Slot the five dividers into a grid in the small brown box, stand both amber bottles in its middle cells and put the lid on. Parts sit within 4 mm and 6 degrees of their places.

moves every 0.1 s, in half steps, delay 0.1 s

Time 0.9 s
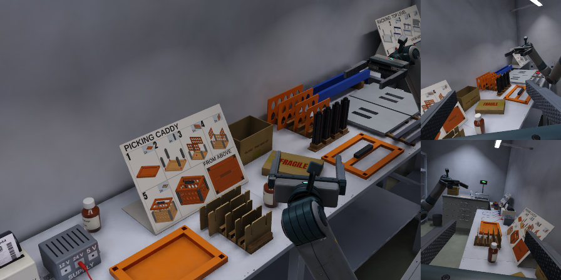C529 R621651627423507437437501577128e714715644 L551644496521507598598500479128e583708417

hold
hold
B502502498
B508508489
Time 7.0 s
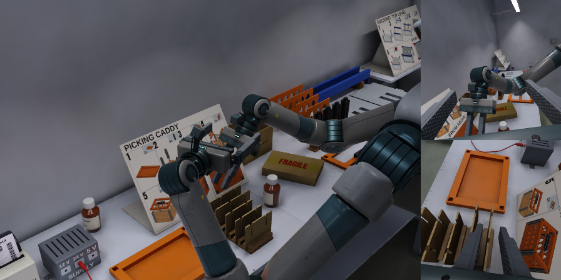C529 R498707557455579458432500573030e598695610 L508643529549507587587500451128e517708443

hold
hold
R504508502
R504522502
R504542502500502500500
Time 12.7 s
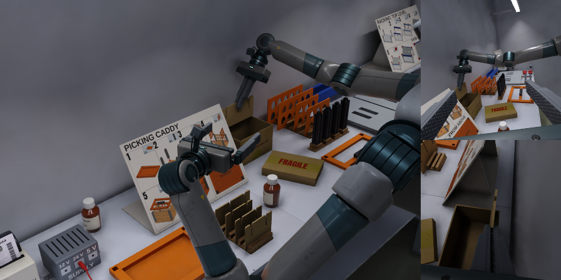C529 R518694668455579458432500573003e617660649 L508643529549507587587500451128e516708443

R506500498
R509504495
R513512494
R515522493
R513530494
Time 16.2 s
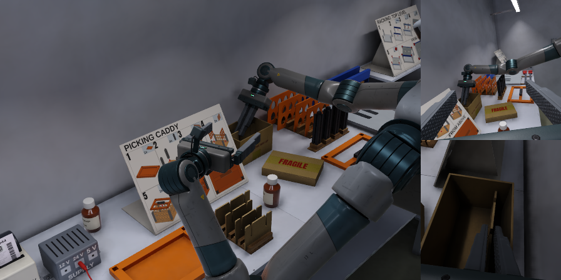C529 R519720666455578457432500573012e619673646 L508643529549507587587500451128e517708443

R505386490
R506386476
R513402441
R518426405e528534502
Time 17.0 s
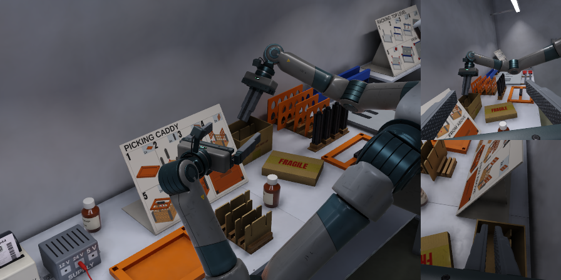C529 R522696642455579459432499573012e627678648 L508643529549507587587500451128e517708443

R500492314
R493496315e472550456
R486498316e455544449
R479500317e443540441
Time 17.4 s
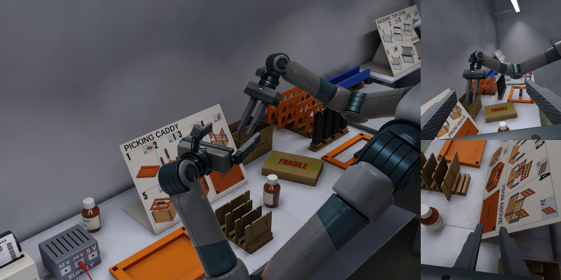C529 R521696613454579459432499574030e625686642 L508643529549507587587500451128e517708443

R473502319
R467506319
R464508322
R460510323499500498500e421520415
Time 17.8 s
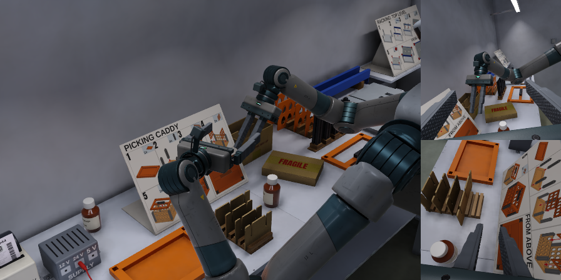C529 R515697585454579458432500574030e615691632 L508643529549507587587500451128e516708443

R457512325e417518408
R454516331e420516402
R459526355
R467536386
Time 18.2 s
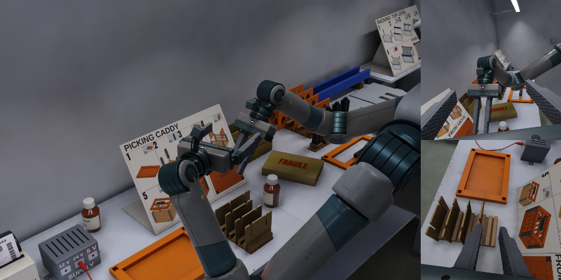C529 R508700559455579458432500573030e602693617 L508643528549507587587500451128e516708443

R481540429
R493536464
R499524487
hold
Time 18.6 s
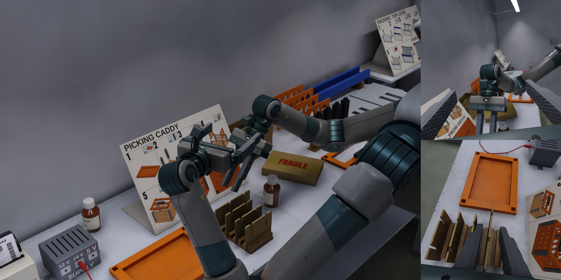C529 R505706550455579458432500574030e600696612 L508643529549507587587500451128e516708443

hold
hold
hold
hold
R503510500
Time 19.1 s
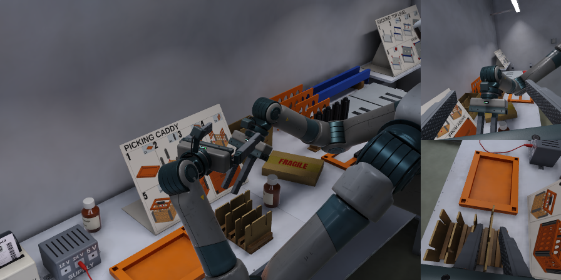C529 R505707550455579458432500574030e601697612 L508643529549507587587500451128e517708443

R503522500
R503542500501502502500
R502556499
R503566500
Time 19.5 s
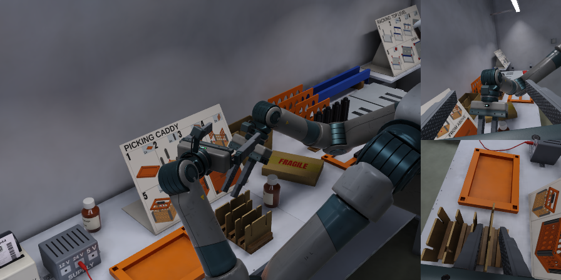C529 R505712550455579459433500574030e603699611 L508643529549507587587500451128e517708443

R503566500
R503554500
R503540500e514522488
R503524500
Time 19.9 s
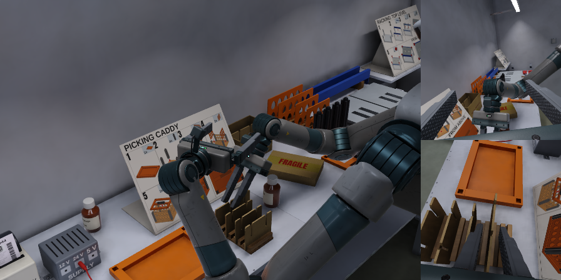C529 R505722550454579459433500574030e606704610 L508643529549507587587500451128e517708443

R503510500500500500470
hold
hold
hold
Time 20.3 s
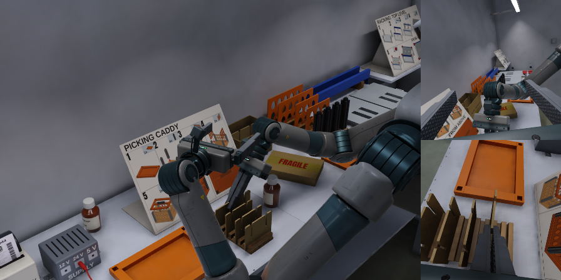C529 R505723550454579459433500574003e607705609 L508643529549507587587500451128e516708443

R503496500
R503478500
R503454500
R503412500
R505380503
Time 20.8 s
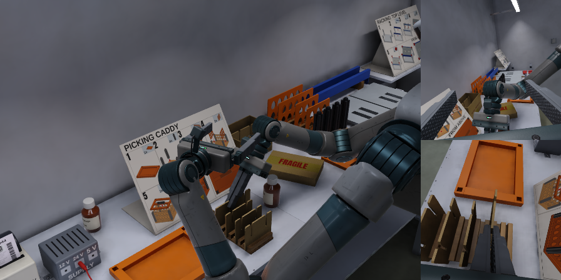C529 R505719550454579459433500574003e605702610 L508643529549507587587500451128e516708443

R510366518
R521374540e474440534
R537400573
R552426606
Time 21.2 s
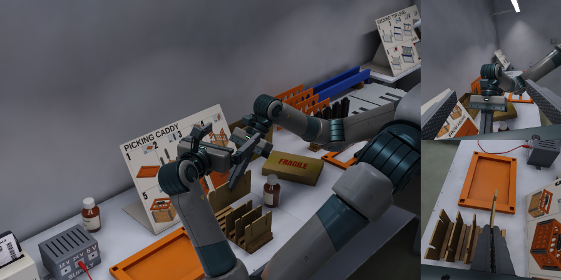C529 R506700553454579459433500574003e600693616 L508643528549507587587500451128e517708443

R564450635
R570466654e576486590
R572474662499498498500e585488588
R572478665e589486584
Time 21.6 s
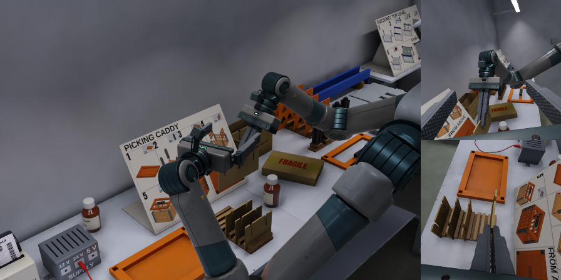C529 R516692574454579459433500574003e611690629 L508643529549507587587500451128e516708443

R572480665e590482578
R569482668
R568482669
R562484672
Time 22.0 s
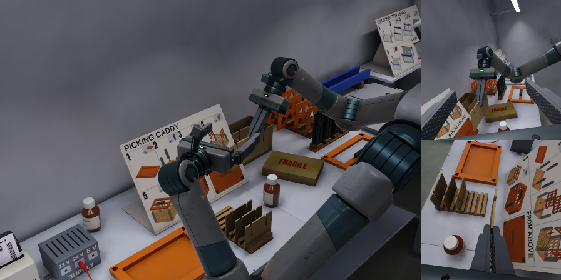C529 R526689600455579458432500574003e625687641 L508643529549507587587500451128e517708443

R556484674501498502500
R546486678e556462546
R531490679
R513496677
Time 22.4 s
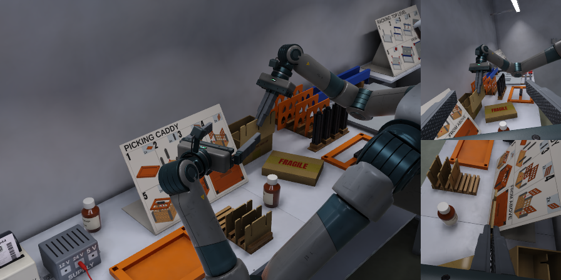C529 R534687627455578457431500573003e635681650 L508643529549507587587500451128e517708443

R488510657
R470524627
R470536582
R480538544
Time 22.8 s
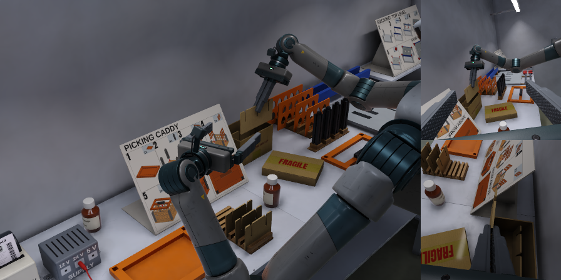C529 R533689651455578457431501572003e633674652 L508643529549507587587500451128e517708443

R490528516
hold
R502506499
hold
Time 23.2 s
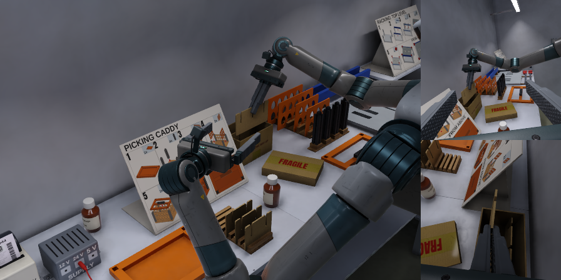C529 R531694655455579458432500573003e633674652 L508643529549507587587500451128e517708443

hold
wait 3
R503500500
R502504499
R502512499
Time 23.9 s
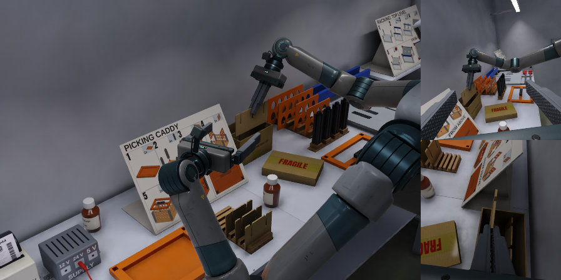C529 R530694655455579458432500573003e633675652 L508643529549507587587500451128e517708443

R502522499
R502530499
R503538500
R503546500
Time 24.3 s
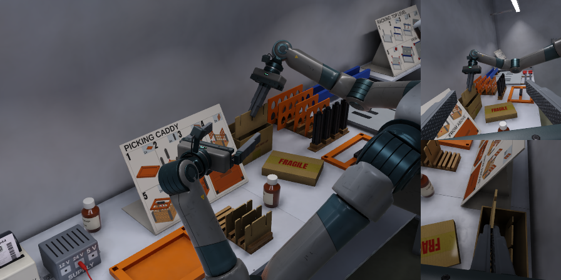C529 R530697655455579458432500573003e633677651 L508643529549507587587500451128e517708443

R503552500e498528486
R503562500
R502572499500500500500
R503582500
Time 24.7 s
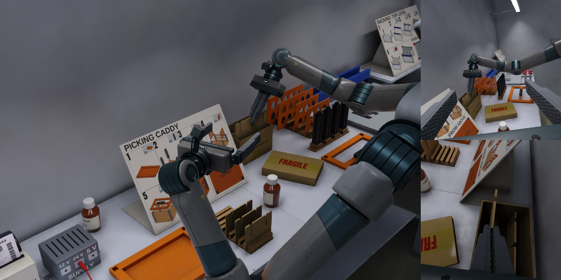C529 R530706655455579458432500573003e634681649 L508643529549507587587500451128e517708443

R503586500
R503578500
R504566499
R504546499
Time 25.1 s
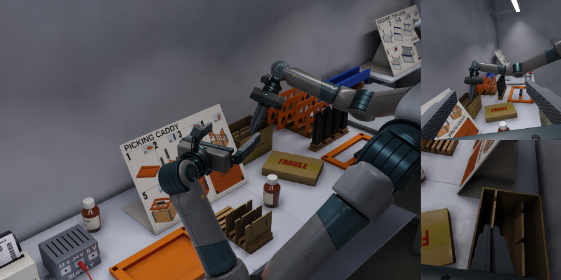C529 R530719655455579458431500573003e635686647 L508643529549507587587500451128e517708443

R503528500
R503514500
R503506500500500500510
R502502499500500500505
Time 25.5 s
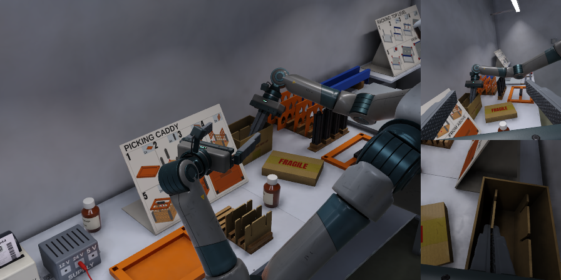C529 R530724655455579458431500573003e636688646 L508643529549507587587500451128e517708443

hold
hold
R504498499500500500506
hold
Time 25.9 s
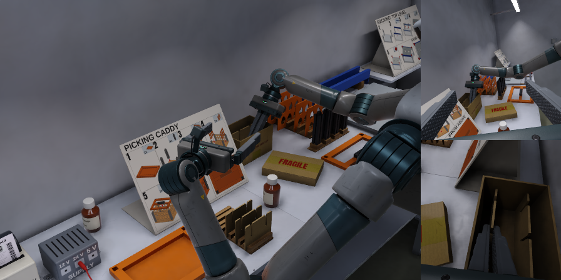C529 R530725655455579458431500573006e635688646 L508643529549507587587500451128e517708443

hold
R503498500
hold
hold
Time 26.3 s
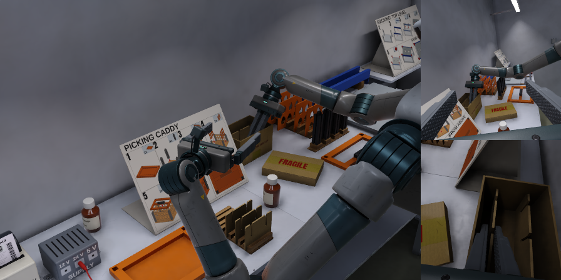C529 R530725655455579458431500573012e636688646 L508643529549507587587500451128e517708443

hold
hold
hold
hold
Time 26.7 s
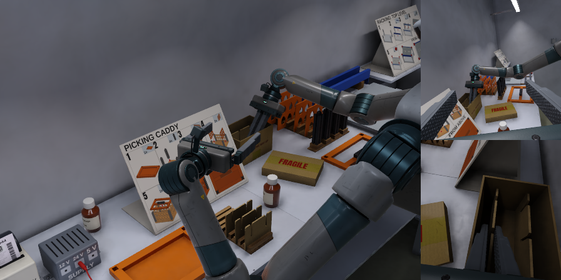C529 R530725655455579458431500573012e636688646 L508643529549507587587500451128e517708443

R502482499
R503464500
R503434500
R504410499
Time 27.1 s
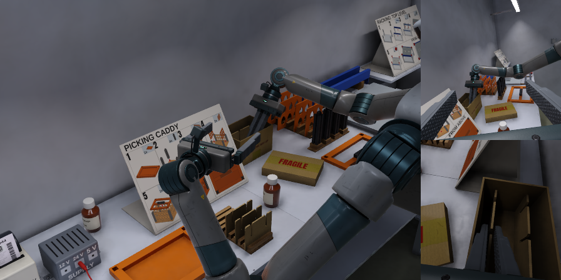C529 R530722655455579458431500573012e635686647 L508643529549507587587500451128e517708443

R506390498500502500500e489460518
R515384493498506501500e499468517 L504502502498500501500
R534388481497520503500 L507522508492504507500
R558400466498538504500 L512548516483508514500
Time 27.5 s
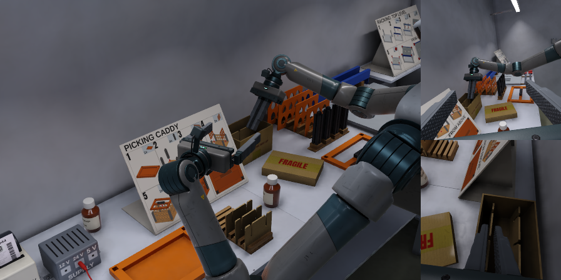C529 R531706654454579459433500574012e636681650 L508644529549507587587500451128e516708443

R583416455497552505500 L516586528472514522500
R599426446497562505500 L523618538461518531500
R608432441495568507500e619542503 L525646544452522539500
R616434436495574507500e609536498 L525666550446526544460e461452494
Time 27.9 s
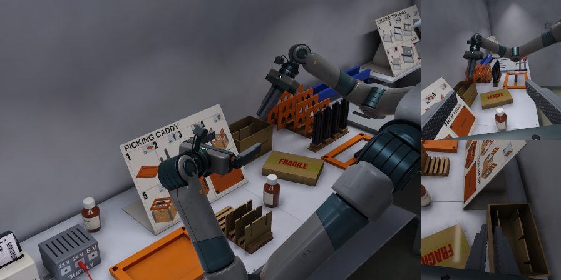C529 R543692648443577473456499590012e654687652 L511657534553526581583502445128e514705443

R609440440494568508500 L522680550441528548460e454448505
R590452451495556507500 L521686548437528550460e453454528
R562468465495538504500 L518676542444524546460e456458535
R534482481 L515658535452520539460e459452520
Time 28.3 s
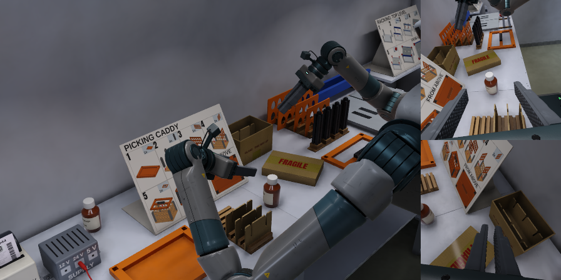C529 R559683639434575494490499600012e666690652 L514685542553561559573502432071e507698445

L508626522467514529474e470458502
L505590509e485474492
L503554500
L502526499
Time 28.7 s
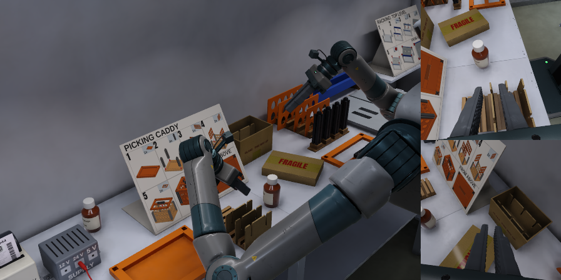C529 R561682638433574497496500600012e667690652 L515705546547578542567500426030e504693445

hold
hold
hold
hold
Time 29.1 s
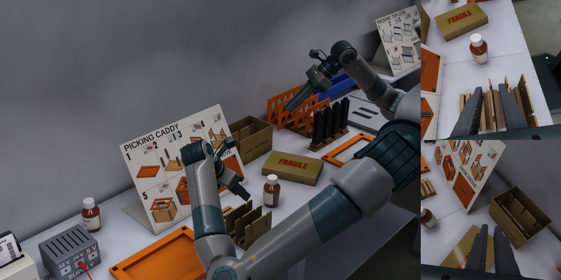C529 R561682638433575497496500600012e667690652 L515707546546578542567500426030e504693444

hold
hold
hold
R502498499 L504496499
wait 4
L502508499
L500520500
L500540500
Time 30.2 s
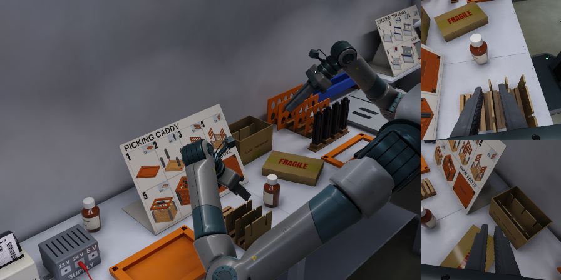C529 R561682638433575497496501600012e667690652 L516707546546578542567500426030e504694444

L498554501
L500564500
R500498497 L500566500
R496494493493504498500 L502556499
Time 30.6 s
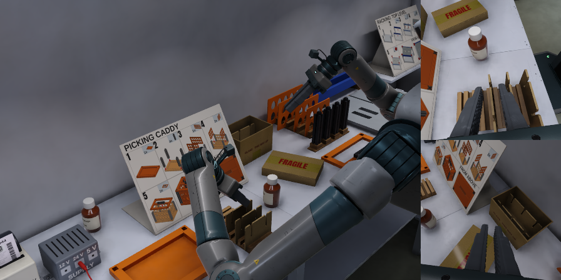C529 R561682638433575497496501600012e666690652 L515716546546578542567500426030e507697443

R493486485485508495500 L500542497
R485476471471514491500e451480508 L502524499
R477466459460520487500e445460516 L502512499500500500470
R472458450450524485500e437456515
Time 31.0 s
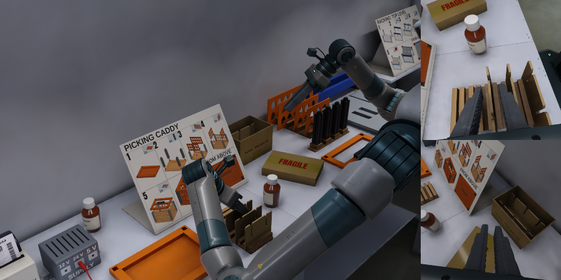C529 R559680635435576493501510599012e661688653 L515722546546578542567500426030e509699442

R470454447445528482518e435452514 L502496499
R470452444443528480500e437454513 L502480499
R470450444443528480500e447448515 L502456499
R470448444443528480500e451456511 L502418499
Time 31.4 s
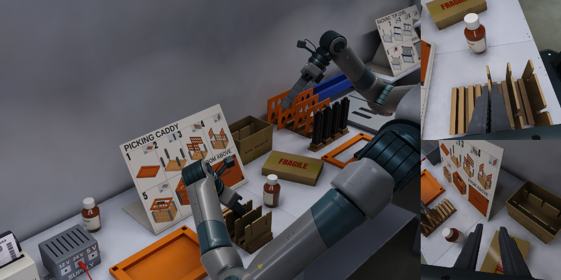C529 R554673627441578480518537591030e651680655 L515721546546578542567500426003e508698442

R470448444442528482500 L503384500503500500500
R469448443442528482500 L505362509514502498500
R467448444442528482500 L507358520527504495500e477476523
R467446444442528482500 L512362535547504491500e498504515
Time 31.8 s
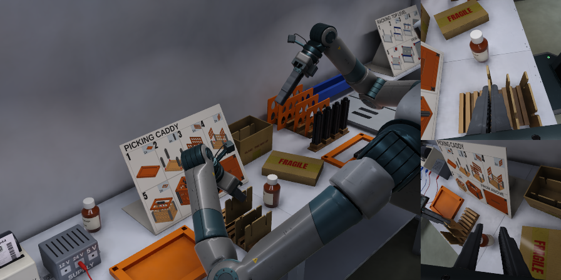C529 R549666618445575464535560571030e643676655 L515705547546577545567503426003e503692444

R466446445442528482500 L514366546565506486500e519532513
R466446445442528482500 L516370555579508484500e537560515
R466446445445528482500 L516370558588508482500
R466444445445528482500 L516372558592508481500
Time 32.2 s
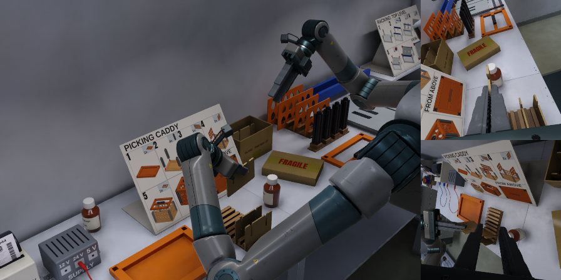C529 R543658610445567450552574543030e635676652 L517684554553555565565523428003e507698447

R467444447443528480500 L515370556595508481500
R465444448442528482500 L513370555596506480500
R467446449442528482500 L512370550596506480500
R464448449443528483500 L512372548596506480500
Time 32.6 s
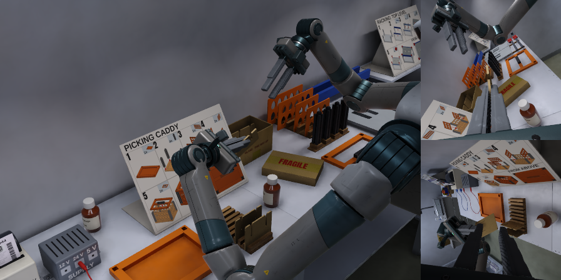C529 R537649601443556440564576511030e629677649 L519664563560513579565549443003e517713459

R463452448447526485500e461524468 L511376543592506481500
R456468443457522487500 L510396533578506486500
R450484437467516489500 L508420525559504488500
R442506431479510494500 L506450513536502493500
